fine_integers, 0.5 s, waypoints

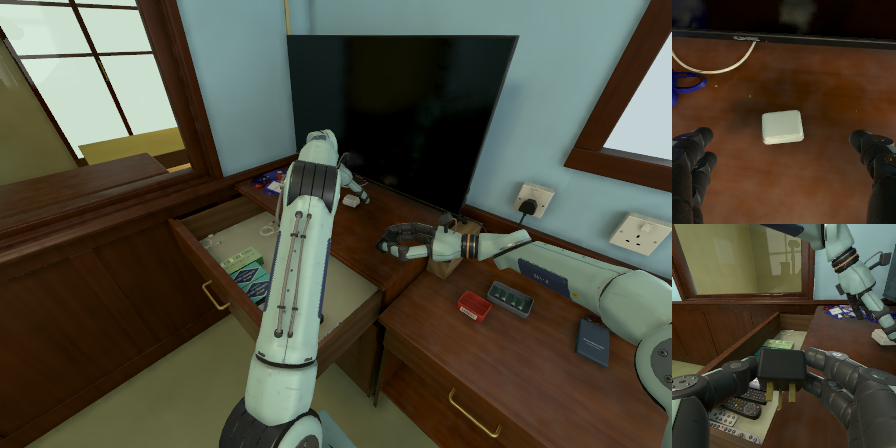R 542 357 331, -32 92 -24, 95 30 -13, 43, tips 0 -35 176, 15 30 178, -15 30 178. L 712 680 281, 53 9 -84, 17 -99 0, 152, tips 0 85 177, 15 -89 178, -15 -90 178. Camera 32 62 791, 57 58 -58, 71 -71 0
54178,35671,33057,-11895,-14579,-7747,4294,0,-3542,17566,1517,3001,17775,-1517,3003,17775,71193,68015,28092,-29586,-2537,-8696,15194,0,8510,17693,1517,-8895,17801,-1517,-8974,17835

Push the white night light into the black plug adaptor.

53898,35363,33015,-11599,-14907,-7568,2833,0,-1427,16961,1517,1152,17258,-1517,1153,17258,71183,68022,28086,-29585,-2545,-8704,14708,0,8499,17700,1517,-8467,17807,-1517,-8446,17847
